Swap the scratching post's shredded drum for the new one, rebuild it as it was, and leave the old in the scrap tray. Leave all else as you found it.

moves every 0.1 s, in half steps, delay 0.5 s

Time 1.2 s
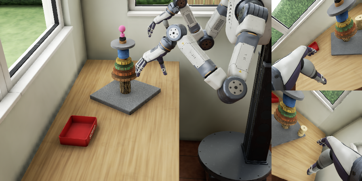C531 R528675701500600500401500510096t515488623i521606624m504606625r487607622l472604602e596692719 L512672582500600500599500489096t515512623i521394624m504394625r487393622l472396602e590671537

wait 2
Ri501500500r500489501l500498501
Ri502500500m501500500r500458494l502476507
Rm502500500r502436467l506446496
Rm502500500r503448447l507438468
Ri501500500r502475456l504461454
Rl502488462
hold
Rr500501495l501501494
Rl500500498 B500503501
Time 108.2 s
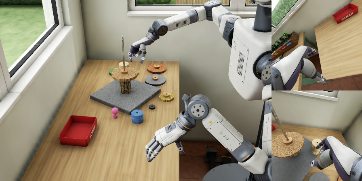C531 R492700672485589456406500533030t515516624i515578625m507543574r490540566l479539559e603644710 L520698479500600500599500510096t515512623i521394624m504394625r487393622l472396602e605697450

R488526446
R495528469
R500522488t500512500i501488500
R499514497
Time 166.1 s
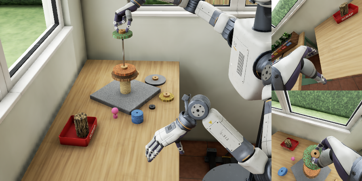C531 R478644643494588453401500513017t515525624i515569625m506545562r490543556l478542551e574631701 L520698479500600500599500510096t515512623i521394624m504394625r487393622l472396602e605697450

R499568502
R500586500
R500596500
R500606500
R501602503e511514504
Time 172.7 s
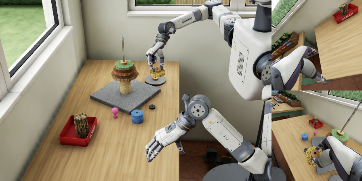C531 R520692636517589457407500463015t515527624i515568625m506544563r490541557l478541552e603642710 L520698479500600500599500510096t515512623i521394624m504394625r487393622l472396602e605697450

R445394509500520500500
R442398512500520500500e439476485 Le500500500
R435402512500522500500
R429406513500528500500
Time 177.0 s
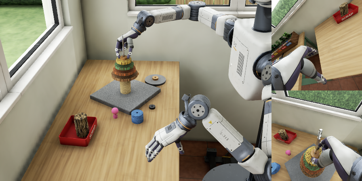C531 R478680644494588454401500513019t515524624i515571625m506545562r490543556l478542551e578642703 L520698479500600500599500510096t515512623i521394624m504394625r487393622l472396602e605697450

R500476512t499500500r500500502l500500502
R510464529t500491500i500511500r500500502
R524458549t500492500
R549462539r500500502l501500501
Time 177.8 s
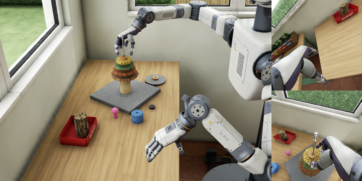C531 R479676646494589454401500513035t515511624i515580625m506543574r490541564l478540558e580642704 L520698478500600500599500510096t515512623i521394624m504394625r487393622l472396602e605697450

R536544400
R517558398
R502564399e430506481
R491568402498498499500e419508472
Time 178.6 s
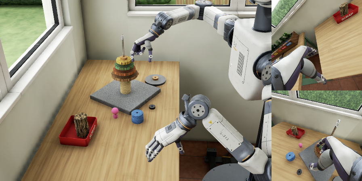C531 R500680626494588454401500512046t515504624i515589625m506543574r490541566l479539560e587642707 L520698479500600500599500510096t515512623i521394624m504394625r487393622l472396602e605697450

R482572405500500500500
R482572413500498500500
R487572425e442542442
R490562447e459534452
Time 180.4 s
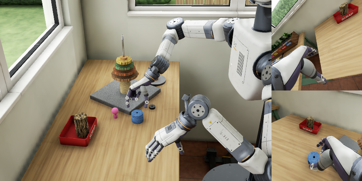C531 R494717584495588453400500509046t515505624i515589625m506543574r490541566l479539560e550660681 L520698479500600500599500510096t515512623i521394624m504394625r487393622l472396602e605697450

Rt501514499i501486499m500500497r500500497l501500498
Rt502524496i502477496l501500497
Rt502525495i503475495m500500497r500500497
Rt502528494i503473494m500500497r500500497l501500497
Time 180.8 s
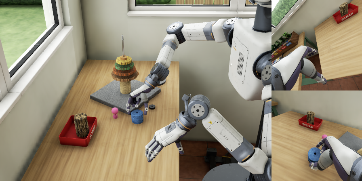C531 R494726584496588453400500509042t515507624i515586625m506543574r490541566l479539560e550665680 L520698479500600500599500510096t515512623i521394624m504394625r487393622l472396602e605697450

R500496500t502527495m500500497r500500497
R500484500m500500497r500500497l501501498e496484502
R499462502m500500497r500500497l500500498
R497440505
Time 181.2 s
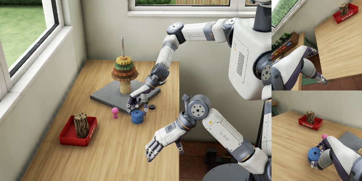C531 R494727584496588453400500509034t515513625i515580625m506543572r490540564l479539558e550665680 L520698479500600500599500510096t515512623i521394624m504394625r487393622l472396602e605697450

R496420514m500500497r500501497l500500498
R494402526
R491394539e520438533
R487392548500502500500m500501498r499501499l500501499e527436537
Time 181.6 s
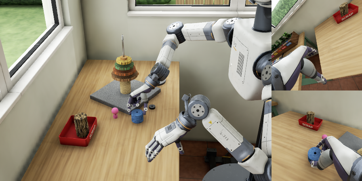C531 R494725584496588453400500509033t515513624i515580625m506543568r490540560l480539555e550664680 L520698479500600500599500510096t515512623i521394624m504394625r487393622l472396602e605697450

R486392555
R485394556
R485394556m500501499r500501499l500501499
R485394556500502500500
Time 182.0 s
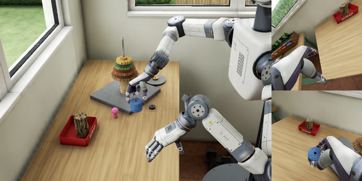C531 R493709587495588453400500510033t515513624i515580625m506544565r490541558l479540552e551657683 L520698478500600500599500510096t515512623i521394624m504394625r487393622l472396602e605697450

R487396557
R486396559e529462517
R485396561
R484398562
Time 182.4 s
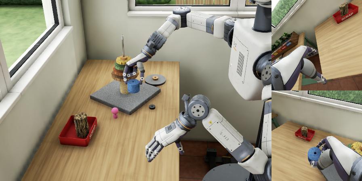C531 R490688598495588453401500510034t515513624i515580625m506545563r490542557l479540552e557646690 L520698479500600500599500510096t515512623i521394624m504394625r487393622l472396602e605697450

R482402566500502500500
R481404570
R481410575
R480412581500502500500
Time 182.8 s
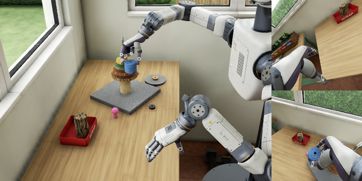C531 R487668609494588453401500511034t515513624i515580625m506545562r490542556l478541551e563639695 L520698479500600500599500510096t515512623i521394624m504394625r487393622l472396602e605697450

R479428583e511482504
R479444583e511484504
R481470570
R487494553
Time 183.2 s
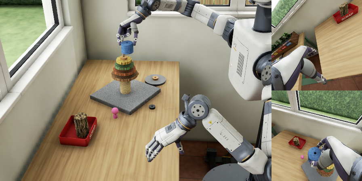C531 R484649622494588453401500512034t515513624i515580625m506545562r490542556l478541551e567634697 L520698479500600500599500510096t515512623i521394624m504394625r487393622l472396602e605698450

R490506532
R496506514
hold
hold
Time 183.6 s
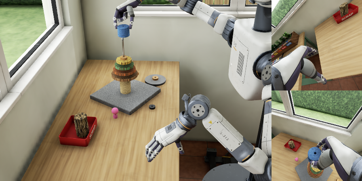C531 R479636638494588453401500513034t515513624i515580625m506545562r490542556l478541551e569631698 L520698478500600500599500510096t515512623i521394624m504394625r487393622l472396602e605697450

hold
hold
R500506500
R500510500
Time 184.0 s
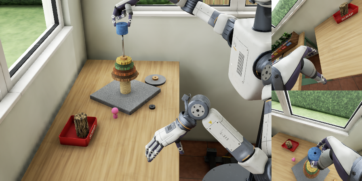C531 R478636643494588453401500513034t515513624i515580625m506545562r490542556l478541551e570631699 L520698479500600500599500510096t515512623i521394624m504394625r487393622l472396602e605697450

R500510500
R500508500
R500510500
R500510500
R500508500
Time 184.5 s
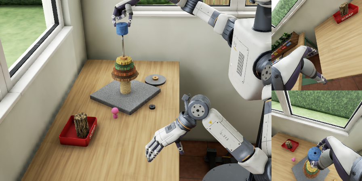C531 R478637643494588454401500513034t515513624i515580625m506545562r490542556l478541551e571632699 L520698479500600500599500510096t515512623i521394624m504394625r487393622l472396602e605697450

hold
hold
hold
R500516500
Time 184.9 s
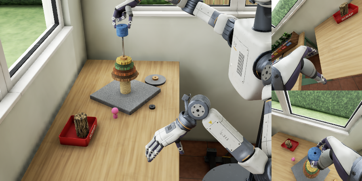C531 R478639644494588454401500513034t515513624i515580625m506545562r490542556l478541551e571632699 L520698479500600500599500510096t515512623i521394624m504394625r487393622l472396602e605697450

R500532500
R500552500
R499560502
R502578501
R502586501
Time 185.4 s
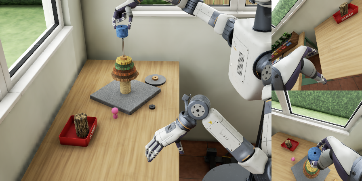C531 R478640644494588454401500513034t515513624i515580625m506545562r490542556l478541551e571633700 L520698479500600500599500510096t515512623i521394624m504394625r487393622l472396602e605697450

R502584501
R500570500t503521497i502480497
R500552500t501507499i501493499
R500534500t500499500i500501500
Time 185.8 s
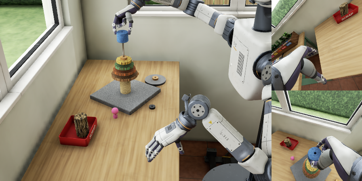C531 R478647643494588454401500513034t515513624i515580625m506545562r490542556l478541551e573636701 L520698479500600500599500510096t515512623i521394624m504394625r487393622l472396602e605697450

R500516500t500497500i500503500
Rt500495500i500505500
Rt500491500i500509500m500499505r500500503l500500503
Rt500494500i500506500m500498507r500499504l500499503
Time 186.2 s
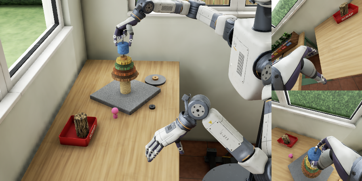C531 R478664644494588454401500513034t515513624i515580625m506545562r490542556l478541551e576640703 L520698479500600500599500510096t515512623i521394624m504394625r487393622l472396602e605697450

Rt500497500m500499508r500500505l501498506
R501492503m500500507r500500504l500499504
R501478510m500500505r500500504l500500503
R505466531r500500502l500500502
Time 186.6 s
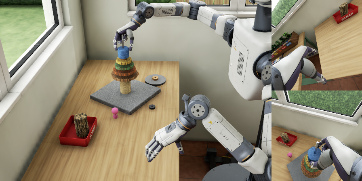C531 R478669644494588454401500513039t515510624i515583625m506545562r490542556l478541551e577641703 L520698479500600500599500510096t515512623i521394624m504394625r487393622l472396602e605697450

R512464558r500500502
R526472581500508500500t500505500i500495500m500500501r500498503l501499502
R542486593500520500500
R554506597500530500500i500495500
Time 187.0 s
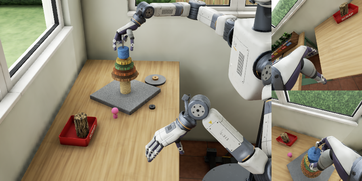C531 R478668644494588454401500513047t515504624i515589625m506544571r490542561l479540556e577641703 L520698479500600500599500510096t515512623i521394624m504394625r487393622l472396602e605697450

R556524594500534500500t500504500i500496500
R549544590500536500500i500496500
R538562585500536500500t500512499i500488499m500500497r500501498l500501498
R527578579500534500500t500504500i500496500m500500499r500501500l500501500
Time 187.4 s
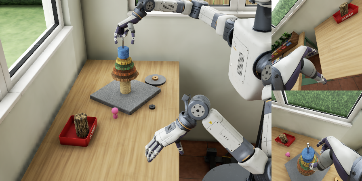C531 R480662653493588454401500514046t515505624i515588625m506543574r490541565l478539558e582640705 L520698478500600500599500510096t515512623i521394624m504394625r487393622l472396602e605697450

R518588571501532498500t500499500i500503500m500500501l500500501e543508502 Le501500498
R510594562501528498500m500500502r500500501
R501596557500528500500
R499602553500528500500
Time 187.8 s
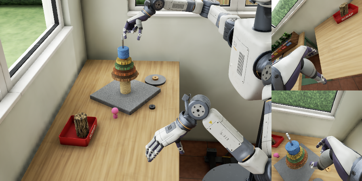C531 R490666672483588456407500535037t515510624i515582625m506544574r490540566l479539559e599641709 L520698479500600500599500510096t515512623i521394624m504394625r487393622l472396602e605697450

R498604550500528500500
R496602546500528500500
R496604546500526500500
R495600544500526500500
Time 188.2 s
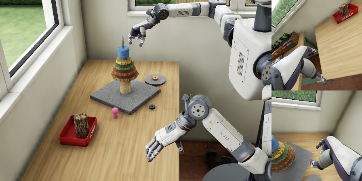C531 R493682686474588461416500555034t515513624i515581625m506543574r490541566l479539560e608642710 L520698479500600500599500510096t515512623i521394624m504394625r487393622l472396602e605697450

R497590536502522501500
R497574524502518501500
R499554513
R500532504
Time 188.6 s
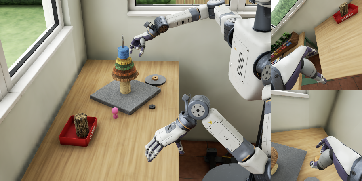C531 R492702696468588466428500569036t515512624i515582625m506544575r490541566l479539560e606642710 L520698479500600500599500510096t515512623i521394624m504394625r487393622l472396602e605697450

R501514503
hold
hold
hold
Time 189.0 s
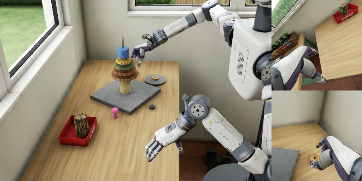C531 R491720704463588471439500579036t515512624i515582625m506544575r490541566l479539560e600644709 L520698479500600500599500510096t515512623i521394624m504394625r487393622l472396602e605697450

hold
R500522500
R500544500
R500558500
